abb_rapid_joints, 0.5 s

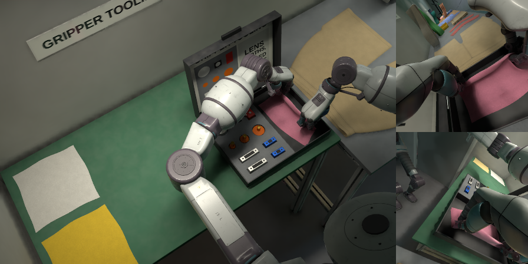R joints 121 50 -80 100 120 -78 -60, 687 -142 50, -1 0 -100, -31 95 0, 0, tips 18 47 153, 26 64 155, 6 62 154. L joints 126 23 -85 76 102 -60 -23, 863 -80 48, 0 0 -100, -30 95 0, 0, tips 21 -65 149, 30 -81 154, 6 -85 153. Torso joints 282. Base. Camera -17 433 1490, 48 -10 -87, -27 -96 -4
T_ROB_R: MoveAbsJ [121.4,50.0,-79.6,99.9,119.9,-77.9,-59.6], vmax, fine, tool0;
T_ROB_R: g_MoveTo 0.0;
T_ROB_R: Set_thumb [18.3,47.2,153.5];
T_ROB_R: Set_index [25.7,63.6,154.9];
T_ROB_R: Set_middle [6.3,62.4,154.1];
T_ROB_L: MoveAbsJ [125.6,23.0,-85.4,75.7,102.0,-59.7,-23.2], vmax, fine, tool0;
T_ROB_L: g_MoveTo 0.0;
T_ROB_L: Set_thumb [20.7,-64.5,149.2];
T_ROB_L: Set_index [30.3,-80.9,154.0];
T_ROB_L: Set_middle [5.6,-84.6,152.6];
Set_torso [282.1];
Set_base [0.0,0.0,0.0];

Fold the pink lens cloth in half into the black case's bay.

T_ROB_R: MoveAbsJ [121.7,48.3,-80.1,99.8,119.5,-76.9,-58.3], vmax, fine, tool0;
T_ROB_R: Set_thumb [24.0,73.7,143.3];
T_ROB_R: Set_index [28.3,44.6,147.3];
T_ROB_R: Set_middle [6.7,55.6,150.8];
T_ROB_L: MoveAbsJ [125.9,24.0,-85.8,75.8,103.0,-59.6,-24.2], vmax, fine, tool0;
T_ROB_L: Set_thumb [23.4,-76.6,143.5];
T_ROB_L: Set_index [29.7,-68.2,150.1];
T_ROB_L: Set_middle [5.6,-84.7,152.4];
